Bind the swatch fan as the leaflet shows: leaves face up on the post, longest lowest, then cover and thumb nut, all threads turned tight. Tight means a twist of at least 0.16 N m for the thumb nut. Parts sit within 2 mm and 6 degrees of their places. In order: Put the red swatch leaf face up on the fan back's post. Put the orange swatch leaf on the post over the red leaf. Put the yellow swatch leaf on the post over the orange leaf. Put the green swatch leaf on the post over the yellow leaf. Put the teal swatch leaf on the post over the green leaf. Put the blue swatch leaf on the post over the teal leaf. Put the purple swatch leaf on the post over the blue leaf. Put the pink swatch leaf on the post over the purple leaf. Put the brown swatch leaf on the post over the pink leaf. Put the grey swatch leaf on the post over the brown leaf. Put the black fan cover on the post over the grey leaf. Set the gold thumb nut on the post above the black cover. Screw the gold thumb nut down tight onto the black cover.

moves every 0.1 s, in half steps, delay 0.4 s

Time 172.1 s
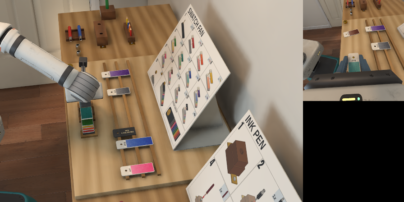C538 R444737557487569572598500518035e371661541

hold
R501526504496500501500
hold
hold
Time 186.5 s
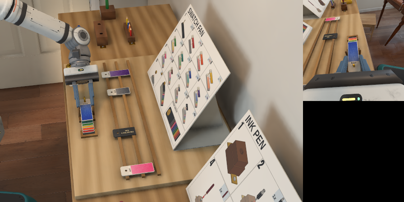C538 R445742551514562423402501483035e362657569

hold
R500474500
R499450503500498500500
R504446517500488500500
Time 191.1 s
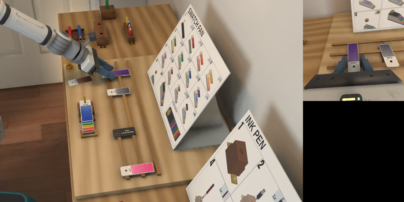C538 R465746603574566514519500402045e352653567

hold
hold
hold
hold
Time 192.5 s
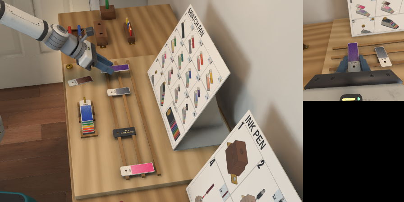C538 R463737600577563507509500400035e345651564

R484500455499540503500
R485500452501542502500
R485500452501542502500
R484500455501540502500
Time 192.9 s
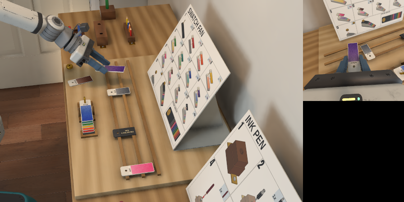C538 R460733591575564486481500402035e342651564

R484502455498540501500
R483502454498540501500
R483500454500540500500
R483500454500540500500
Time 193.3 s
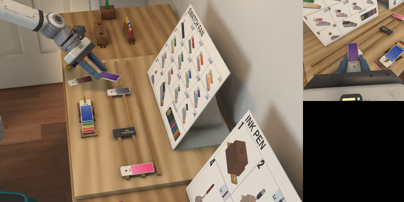C538 R457733582568565467457500410035e343651565

R483500454501540502500
R484502455501540502500
R481500455500540500500
R481500455498540501500
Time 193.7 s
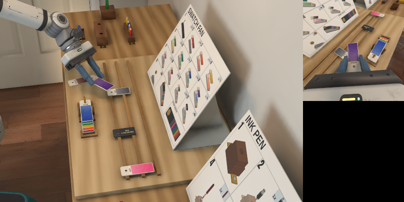C538 R453733572554565447430500428035e347652566

R483500454498542501500
R484500455500540500500
R485500460500536500500
R485500464500532500500
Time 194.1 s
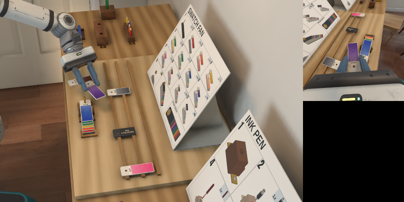C538 R449733563539566436415500448035e350653567

R489504473500524500500
R494508485500514500500
R497508492500506500500
R498508497
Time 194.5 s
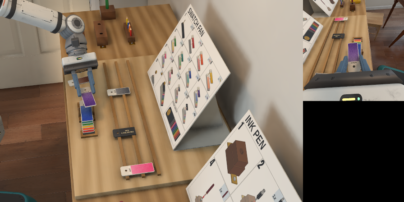C538 R445733554518566427403500476035e356654567

R500506500
R500504500
hold
hold
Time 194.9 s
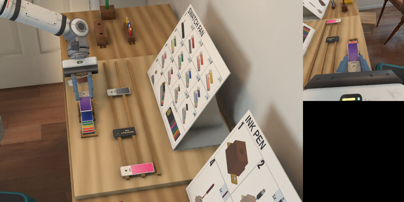C538 R445735551513566426402500482035e358655567

hold
R500502500
R500504500
R500506500
R500508500
R500514500
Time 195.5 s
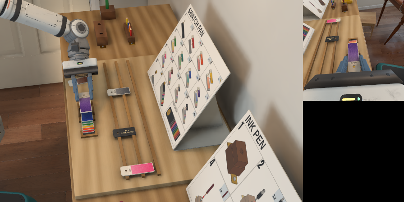C538 R445736551514566426402500482035e358655568

R500520500
R500522500
R500520500
R500514500
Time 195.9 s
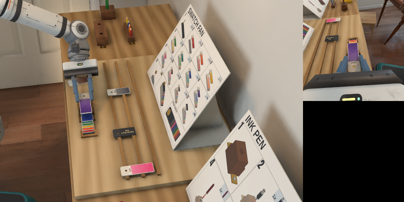C538 R445737551514566426402500482035e359656568

R500508500500500500510
R500506500500500500500
hold
hold
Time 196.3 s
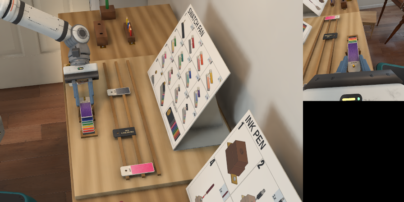C538 R445741551514565426402500482035e361656568

hold
hold
hold
R500474500
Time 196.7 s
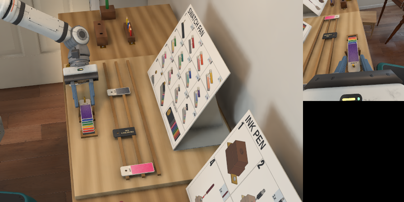C538 R445742551514565425402501482045e361656569

R502452496500498500500
R513448477499486498500
R528464456497472499500
R535480445497464499500
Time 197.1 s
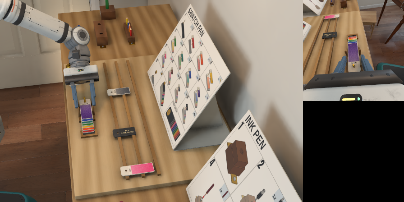C538 R445742551514565426402500482045e361656568

R537492444497462499500
R537496444497462499500
R537498444496462498500
R535500442498460497500
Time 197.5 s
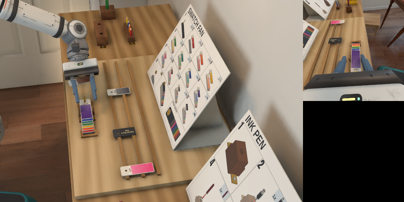C538 R449733545523565428405500470045e354653564

R535500442498460497500
R537498444498462497500
R535500445496462498500
R537500444496462498500
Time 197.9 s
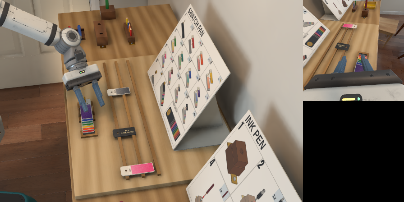C538 R455733535540564434414500448045e351652560

R535498442498462497500
R537498444498462494500
R535498445495462493500
R535500445497462495500
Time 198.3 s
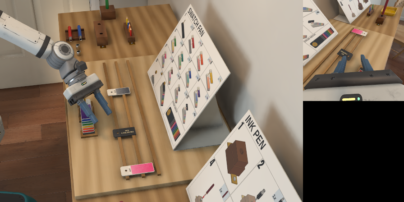C538 R463733523557562447432500427045e348651555

R535498445498462497500
R534498443499462498500
R534498443500462500500
R534502443501462502500
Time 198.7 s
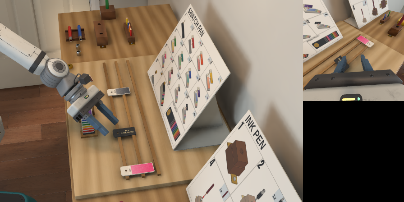C538 R470733511572559463455500411045e349652550

R535504442499462503500
R535508445499462503500
R533514446499464503500
R526524456499470503500
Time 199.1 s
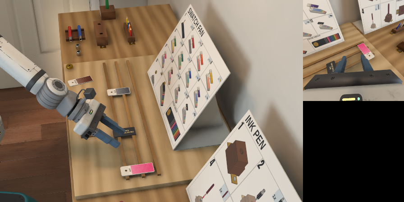C538 R478733498580558487484500401045e358656539

R519532468499478503500
R510526483
R504518495500496500500
R499508503
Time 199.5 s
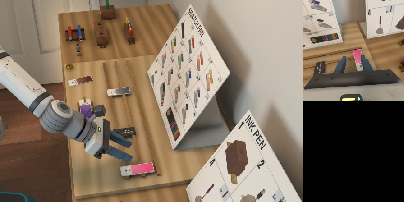C538 R486735487579560508511500401045e369663527

R500504500
hold
R500500500
hold
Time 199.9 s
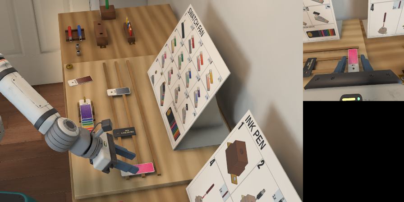C538 R487741484578561515518500402045e372666524

hold
R499508503
R498516504498500501500
R499522503
R498520501
R500516500
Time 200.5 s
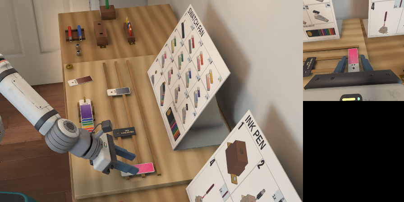C538 R487741484578561514518500402045e372667524

R500510500
hold
hold
hold
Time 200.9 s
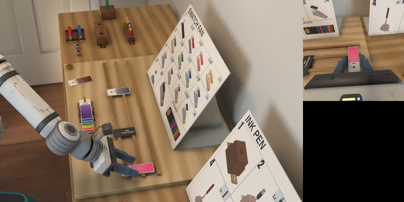C538 R487745484577562514518500402045e373667523

R500500500501500502480
hold
hold
hold
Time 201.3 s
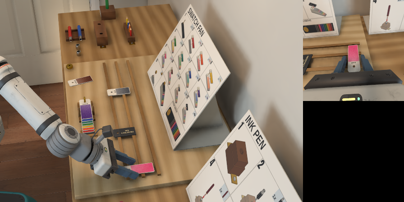C538 R487746484577562514518500402045e374668523

hold
hold
hold
hold
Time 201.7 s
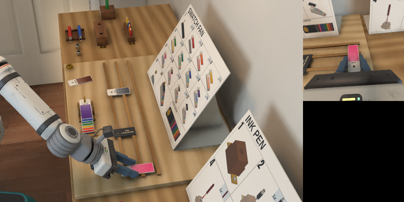C538 R487746484577562514518500402035e374668523

R498482501
R498464504499504498500
R487446521499514498500
R475440539501526497500
R467450554501534494500
R465472558501538494500
R465492558499540496500
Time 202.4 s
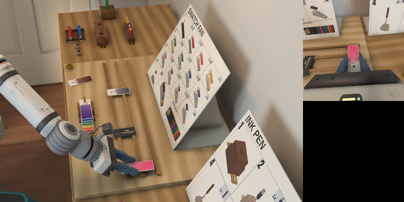C538 R487743485577562513517500401035e372666524

R463496559499540496500
R463500559501540497500
R463502559501540502500
R463502559502540503500
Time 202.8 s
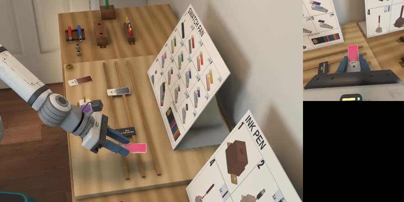C538 R481733494580559496495500400035e361657537

R463504559503540505500
R462506558503540505500
R463504559502538506500
R463502559502538503500
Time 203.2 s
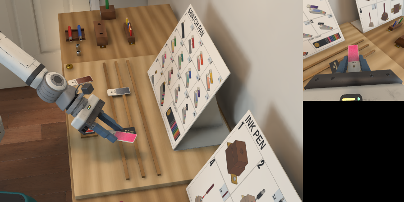C538 R473733508576558470463500407035e350652549

R463500559502540503500
R463500559501540502500
R463500559501540502500
R463502559501540502500
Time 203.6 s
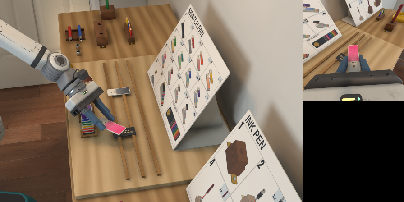C538 R465733521562561451438500421035e347651555

R463502559501540502500
R463502559501540502500
R465502558503540501500
R468502553502538499500
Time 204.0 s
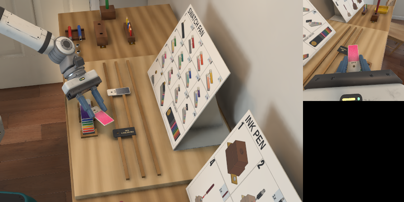C538 R456733533546562436418500442035e350652560

R473502545500532500500
R481504532500524500500
R487508521500516500500
R494508509
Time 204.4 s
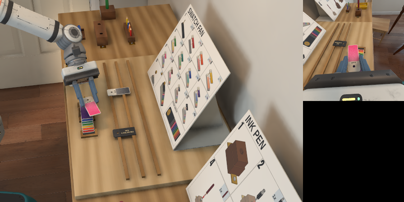C538 R449733544528562427407500464035e354653564

R498508501
R501506497
R502504499
R502502499
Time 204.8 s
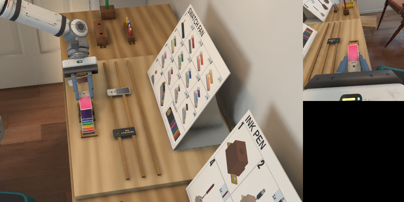C538 R445734552514562423402500482035e359656568

hold
hold
hold
R500500500
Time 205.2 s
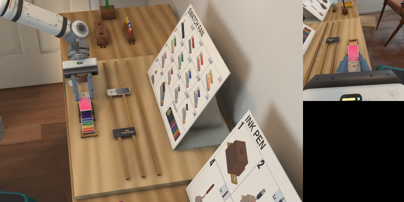C538 R445735552514562423402500483035e359656569

R500502500
R500506500
R500510500
R500520500
R500530500
R500524500
R500512500500500500510
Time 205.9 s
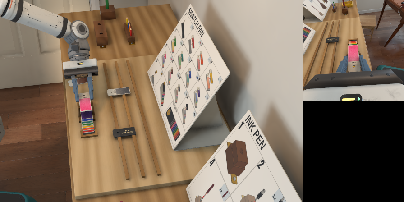C538 R445736552514562423402500482035e360656569

hold
hold
hold
hold
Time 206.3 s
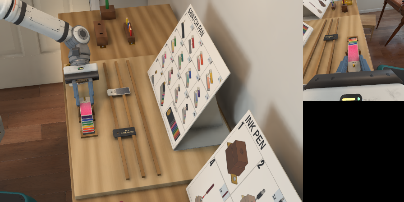C538 R445741552514561422402500482035e362657569

hold
hold
R499482503500496500500
R497466507500490500500
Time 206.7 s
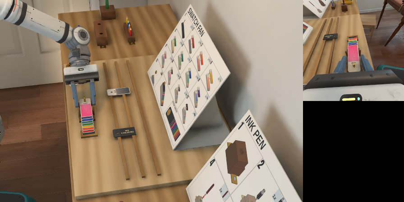C538 R445741552514562423402500482045e362657570

R494470516500478500500
R492486524500468500500
R491498530500462500500
R491502530500462500504
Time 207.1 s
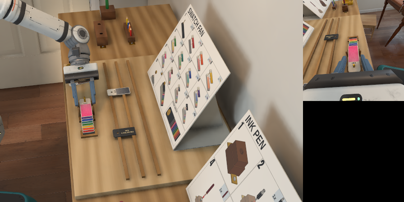C538 R445738552516562423402500479045e359656569

R491504530500462500500
R493504529500462500500
R491504530500462500500
R493506532500462500500
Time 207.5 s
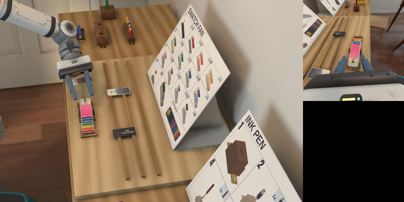C538 R443737558535562430410500456045e350653567

R491508530500460500500
R491508530500460500500
R493506532500462500500
R495508532502462499500
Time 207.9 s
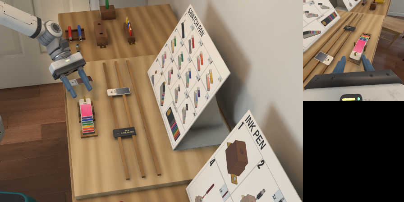C538 R442738564553562442426500433049e341650564

R496508529502462499500
R493508529500462500500
R493508532500460500500
R493506532500460500500
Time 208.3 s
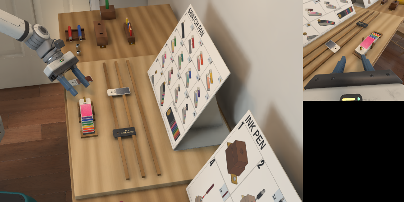C538 R441740571567562459447500415049e334649560

R494504531500462500500
R494504533500462500500
R492504534499462503500
R492502534499462503500
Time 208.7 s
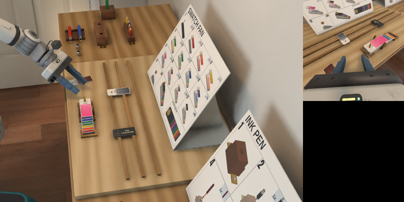C538 R439741577576562479473500404049e328649557

R492500534499462503500
R490500536499462506500
R491500537499462506500
R491498537499462506500
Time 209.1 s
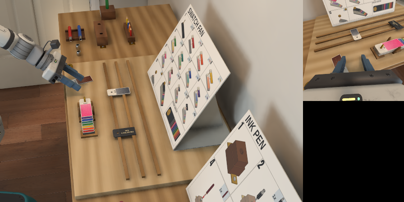C538 R438742583578563497497500400049e325649556

R491498530499468506500
R493496522499478503500
R497498514501486502500
R500498507
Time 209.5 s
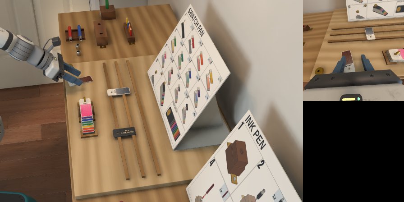C538 R436742591574565518524499403049e323649555

hold
R498500501
hold
hold
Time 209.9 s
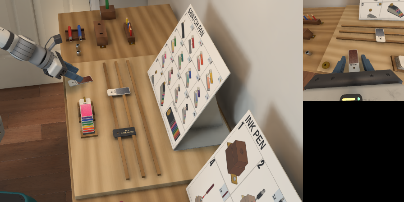C538 R435742595568567529539500408049e323649555

hold
R500506500500498500500
R501514502
R501520502
